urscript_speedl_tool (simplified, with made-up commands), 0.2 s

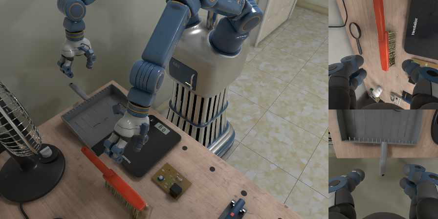R -330 571 718, -13 98 -17, -66 -21 -72, 65, tips 0 -45 116, 16 43 118, -15 43 118. L -114 583 364, -30 84 -45, 57 54 62, 66, tips 0 45 116, 15 -43 117, -15 -43 117. Camera 1617, -1 75 66, 100 1 0

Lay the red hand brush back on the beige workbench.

right: speedl(in_tool([0.002, -0.001, -0.033, 0.00, 0.00, 0.00]), a=5)
right: rq_move(108)
right: set_thumb([0.000, 0.000, 0.000])
right: set_index([0.000, 0.000, 0.000])
right: set_middle([0.000, 0.000, 0.000])
left: speedl(in_tool([0.001, 0.003, -0.030, 0.00, 0.00, 0.00]), a=5)
left: rq_move(108)
left: set_thumb([0.000, 0.000, 0.000])
left: set_index([0.000, 0.000, 0.000])
left: set_middle([0.000, 0.000, 0.000])
